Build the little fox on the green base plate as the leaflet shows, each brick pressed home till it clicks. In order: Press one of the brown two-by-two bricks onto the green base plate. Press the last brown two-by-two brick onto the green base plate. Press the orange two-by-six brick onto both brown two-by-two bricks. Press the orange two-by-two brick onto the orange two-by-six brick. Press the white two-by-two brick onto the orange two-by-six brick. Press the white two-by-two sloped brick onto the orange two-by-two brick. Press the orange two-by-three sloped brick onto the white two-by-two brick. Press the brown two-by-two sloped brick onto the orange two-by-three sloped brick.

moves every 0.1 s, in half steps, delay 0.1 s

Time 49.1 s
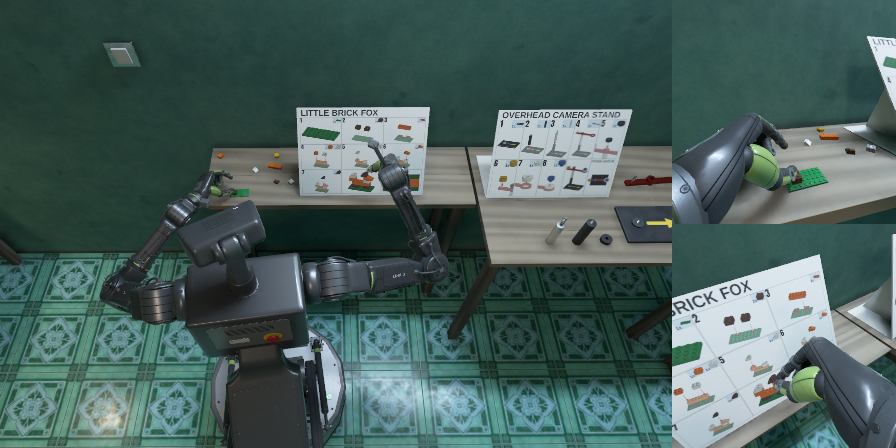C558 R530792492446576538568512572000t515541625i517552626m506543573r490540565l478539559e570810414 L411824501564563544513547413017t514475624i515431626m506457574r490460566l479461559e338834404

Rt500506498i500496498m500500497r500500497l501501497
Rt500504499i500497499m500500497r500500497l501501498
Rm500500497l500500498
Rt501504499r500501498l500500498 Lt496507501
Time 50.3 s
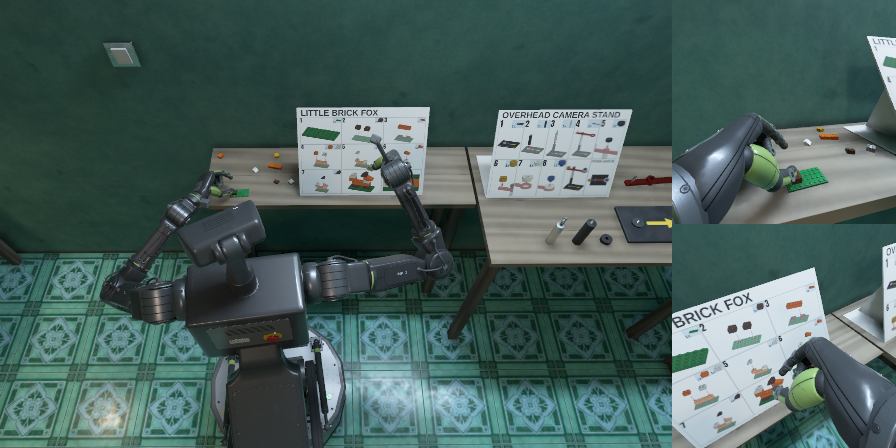C558 R532783488447576538568512572014t515527624i515567626m506544574r490541563l478540558e573801413 L411824501564563544513547413017t515475624i515431626m506457574r490460566l479461559e338834404

R509464474t500498500r500500502 L500506500
R507476480r500500502
R505484488l501499501
R501492496
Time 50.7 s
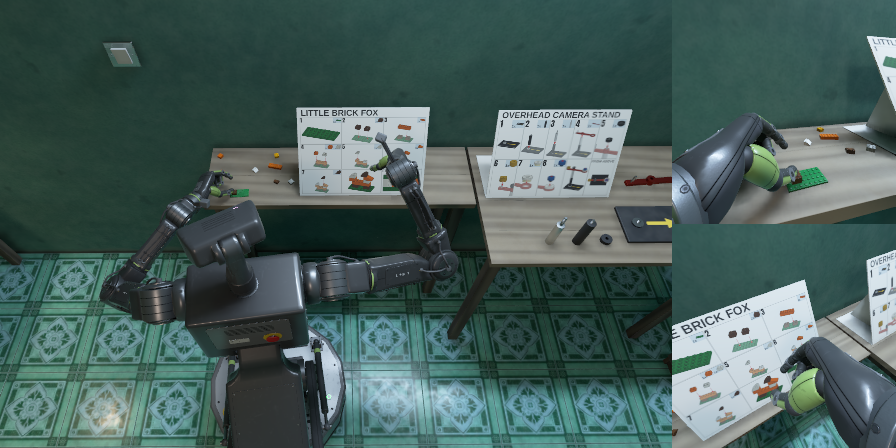C558 R534778484447576538568512572017t515524624i515569626m507543574r490541565l478540559e574799412 L411824501564563544513547413016t515475624i515431626m506457574r490460566l479461559e338833404

Lt497505501
Rt500501500
Rr500500501 Lt497505500
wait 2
R499500502
Lt498505501
R499500502
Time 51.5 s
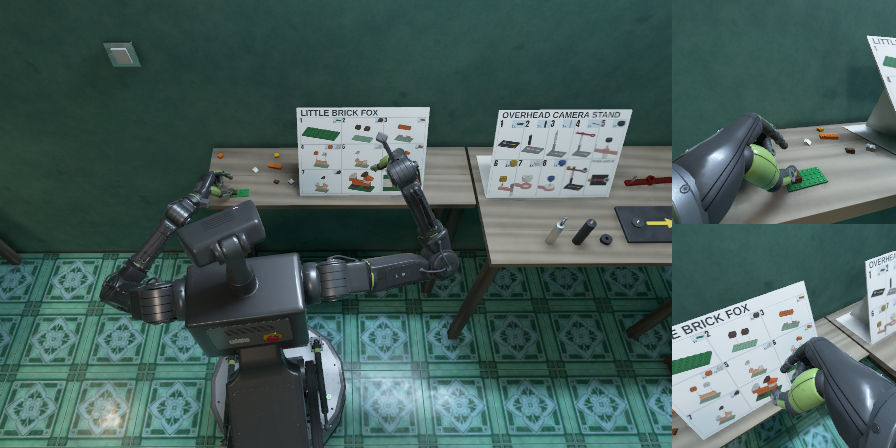C558 R534777484447576538568512572016t515525624i515569626m507544574r490541566l479539560e574798412 L411824501564563544513547413016t515475624i515431626m506457574r490460566l479461559e338833404

hold
hold
R506516492497502497500e498514496 L499496502
R515536479494506495500e497534485 L499488502
R525558466493506496500e490560474 L496480499t498503500
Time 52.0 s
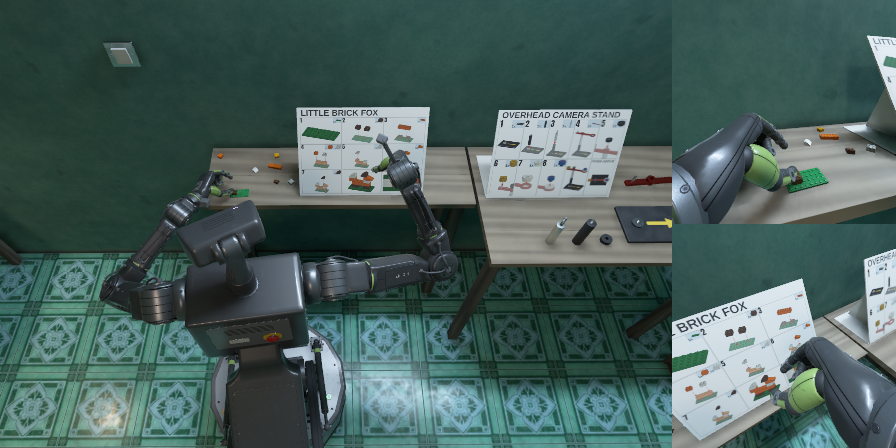C558 R535780483448577537569512571016t515525624i515569626m507544574r490541566l479539560e574800411 L411824501564564543513547412018t514477625i515431626m506457574r490460566l479461559e338833404

R533574457493506496500e486578457 L493470496t499500500
R537588453491506495500e483582439 L495452491498502499500t502496500
R540590452492506494500e481572422 L501432483493502496500
R539590457492506494500e480558408 L506414474491502495500
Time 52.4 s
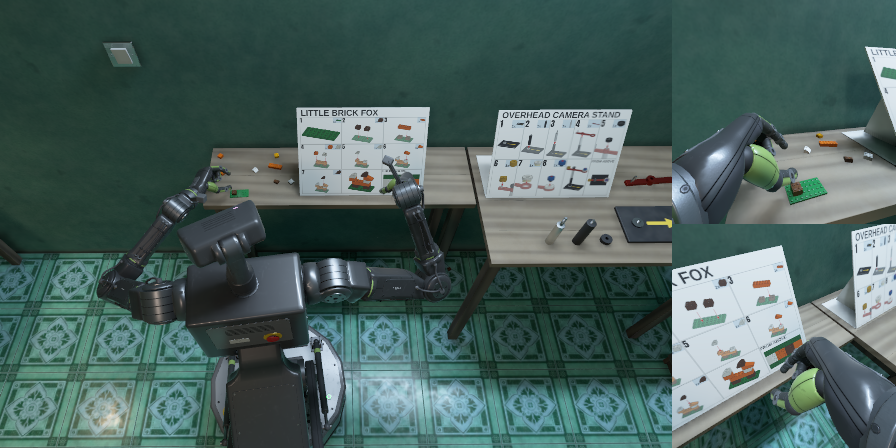C558 R544799473452580536573514567016t515525624i515569626m507544574r490541566l479539560e570819398 L411814499565564542513544411018t514476625i515431626m506457574r490460566l479461559e335829407

R537594458491506495500e478548398 L509402464491502495500
R536594463491506495500e467548408 L505396457493502496500
R535596467493506496500e457552423 L494398454493502496500
R533598473493506496500 L477402450493502496500
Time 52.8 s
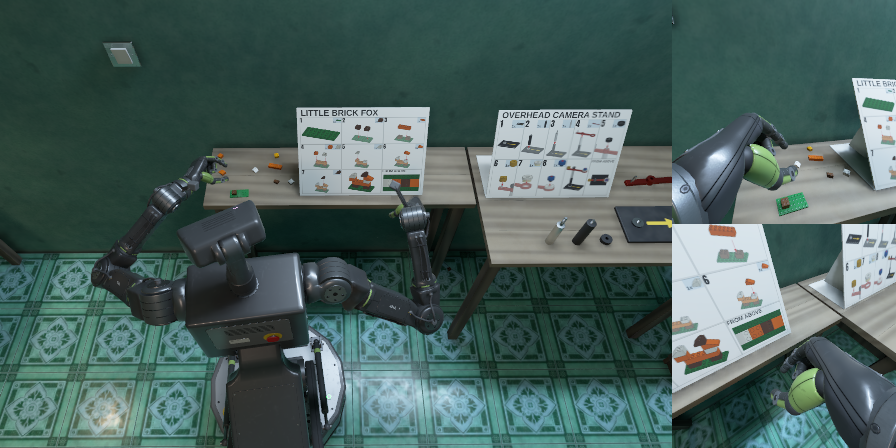C558 R551817465456583533576515563016t515525624i515569626m507544574r490541566l479539560e566827383 L412795492567564538513539409017t515475625i515431626m506457574r490460566l479461559e334821413

R532600477491506495500 L462410445493502496500
R530600483491506495500 L445418444495502496500
R529604487493506496500 L434430445495502496500
R528606492493506496500 L424438445
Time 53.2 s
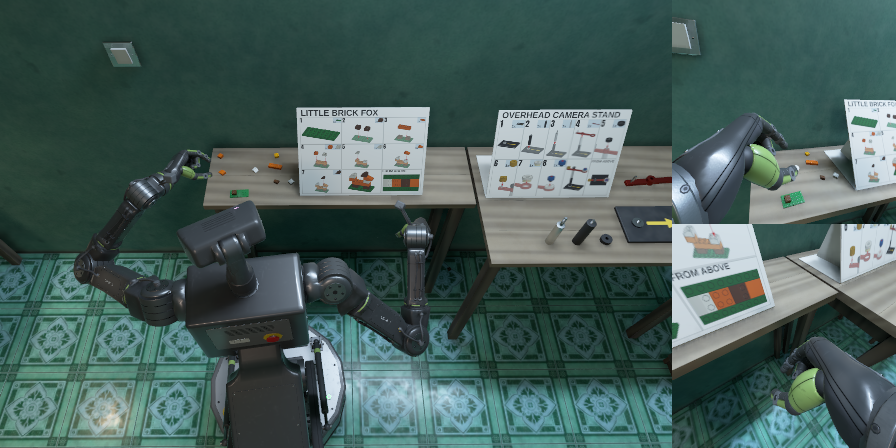C558 R559839461459586530579517559016t515525624i515569626m507544574r490541566l479539560e555836370 L403776480569564534514535407017t515475625i515431626m506457574r490460566l479461559e327809412

R527604496491506495500 L418446445497502497500
R526604500491506495500 L411454447
R526606506493506496500 L408460447
R526604509493506496500 L410464449
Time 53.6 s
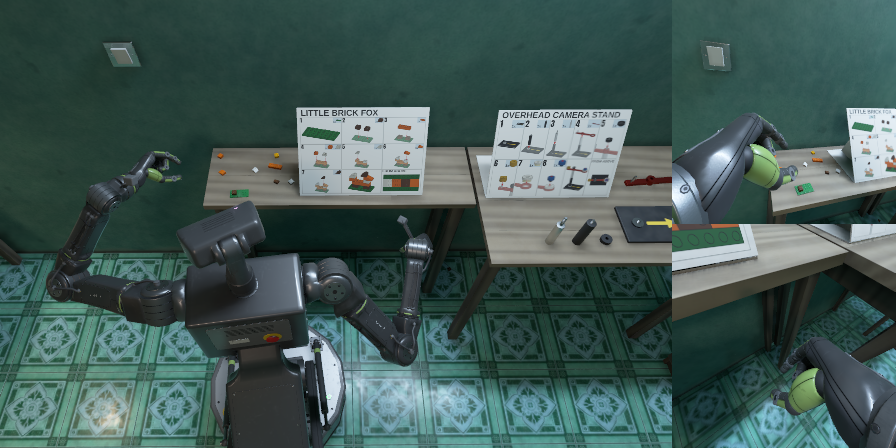C558 R565862460463589526582518555016t515525624i515569626m507544574r490541566l479539560e548841364 L385765467570563533514534407017t515475625i515431626m506457574r490460566l479461559e317801396

R525604510493506496500e484514507 L410466449502500501500e488498433
R525604510493506496500 L410468449e499520463
R527604512493506496500 L410472449503500503500
R529604511493506496500 L410476446506500502500
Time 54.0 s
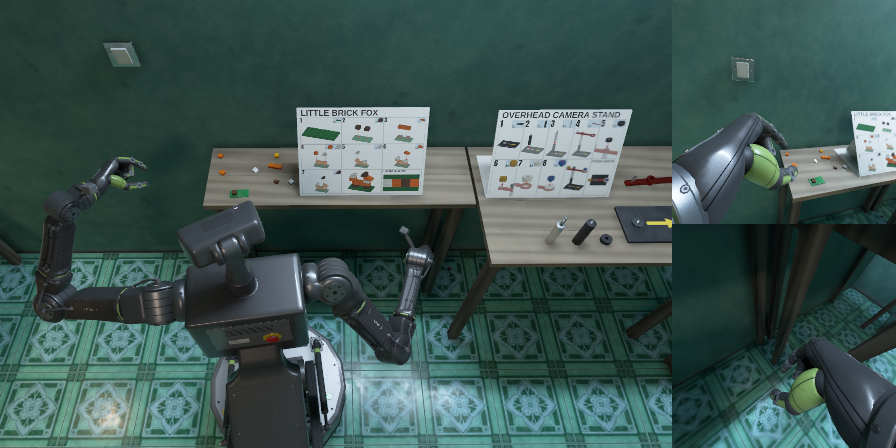C558 R571885462465591523584520550016t515525624i515569626m507544574r490541566l479539560e544844365 L366758455570563534514535407017t515475625i515431626m506457574r490460566l479461559e314800382

R529602511493506496500 L411478444505500504500
R531602510493506496500 L415480443505500504500
R532604511493506496500 L422484440505500504500
R534604510491506498500 L438490446506500502500
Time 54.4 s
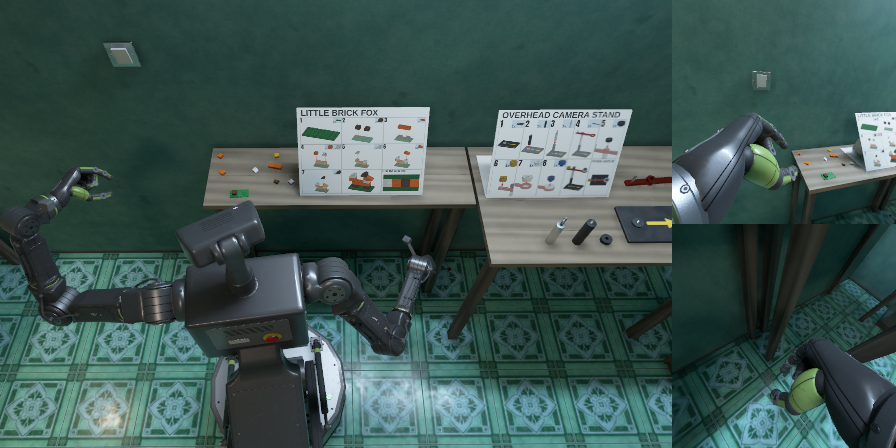C558 R577908465468593519586521546016t515525624i515569626m507544574r490541566l479539560e541848373 L347753442568563538513540409017t515475625i515431626m506457574r490460566l479461559e315805381

R534600510491506498500 L455496455507500504500
R534596510493506496500 L473502464508498506500
R532592508493506496500 L486506476506498505500
R528578507491506498500 L496506489503500503500
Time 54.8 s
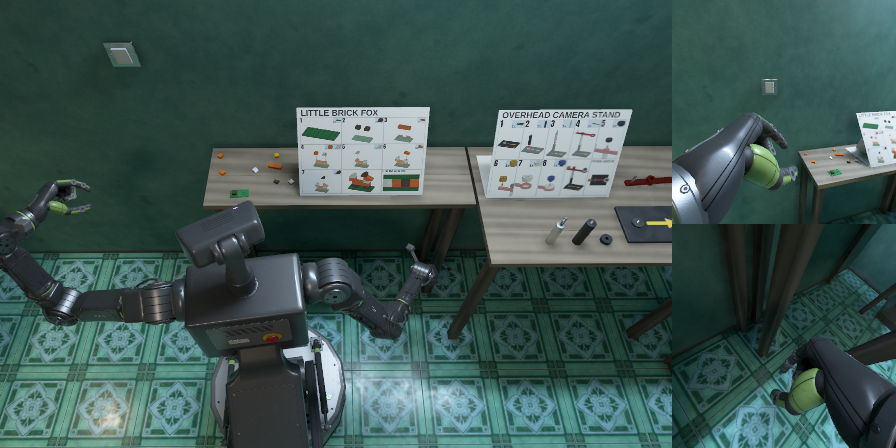C558 R584929466469594515588522541016t515525624i515569626m507544574r490541566l479539560e540851386 L339752433566563542513546412017t515475625i515431626m506457574r490460566l479461559e316808382

R523562506491506498500
R519544505493506496500 L500500503500500500500
R512530502493506496500
R504514501494504498500
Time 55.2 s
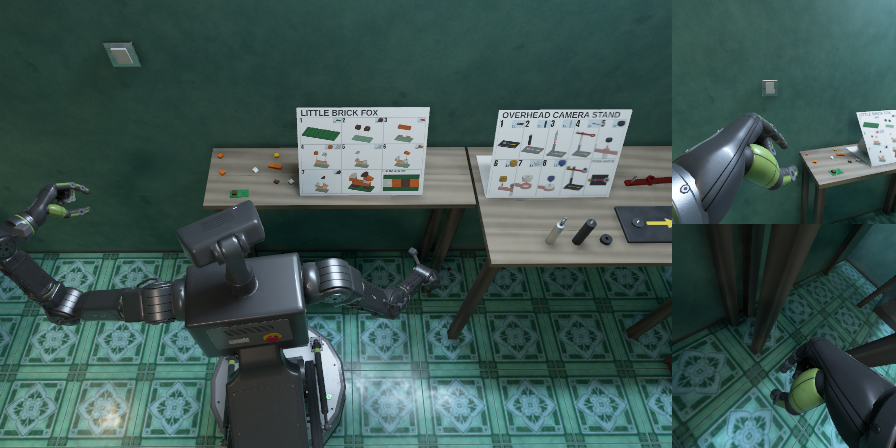C558 R589942468471595511590524536016t515525624i515569626m507544574r490541566l479539560e541849402 L339753432565563543512547413017t515475625i515431626m506457574r490460566l479461559e317809382

R502504501
hold
hold
hold
hold
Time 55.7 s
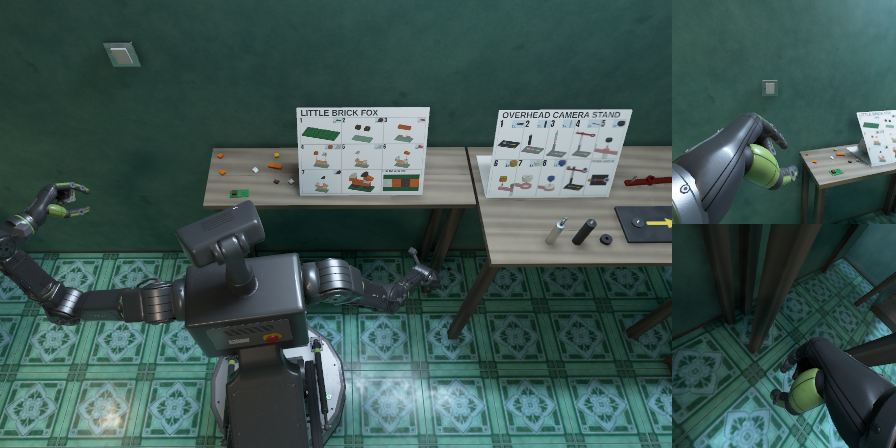C558 R589943468472595509591524534016t515525624i515569626m507544574r490541566l479539560e541849406 L339753432565562543512547413017t515475625i515431626m506457574r490460566l479461559e317809382

R501500498 L500500503
L502500504
hold
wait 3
R495502503500496500500
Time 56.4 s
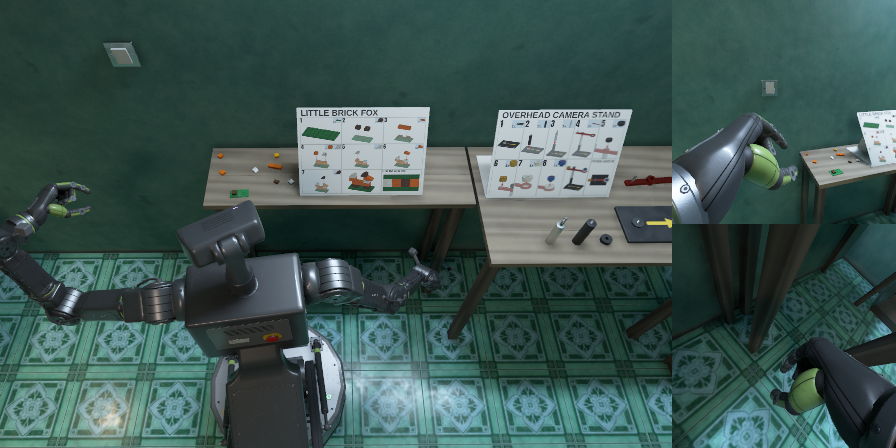C558 R590943467472595509591524534016t515525624i515569626m507544574r490541566l479539560e541849406 L339753432565562543512547413017t515475625i515431626m506457574r490460566l479461559e317809382

R486508507503492500500
R477514509507488498500e498504493
R467520512508482496500e498506490
R459524512509478495500e492508491
